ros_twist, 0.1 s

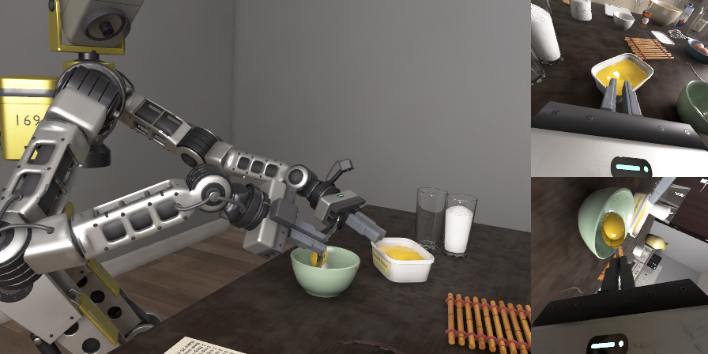R 414 -418 102, 88 8 -47, 34 59 73, 6. L 597 -264 60, 52 -77 -36, -83 -56 0, 12. Camera 117 -1179 372, 25 95 -20, 97 -25 4

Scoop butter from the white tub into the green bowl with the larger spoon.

right_twist: {linear: {x: -0.029, y: 0.026, z: -0.003}, angular: {x: -0.41, y: -0.22, z: 0.35}}
right_gripper: {position: 0.000}
left_twist: {linear: {x: 0.000, y: 0.000, z: 0.000}, angular: {x: 0.00, y: 0.00, z: 0.00}}
left_gripper: {position: 0.012}
